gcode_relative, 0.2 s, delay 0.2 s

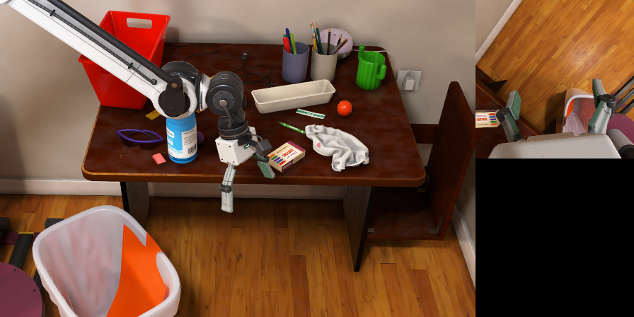R 839 -107 137, 23 -20 -95, -65 -76 1, 126. Base. Camera 785 -1153 1130, 2 76 -65, 100 -1 2

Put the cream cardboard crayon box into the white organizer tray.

G91 G1 X28.7 Y-11.8 Z-15.3 A-0.4 B-0.2 C-0.5 S126.0
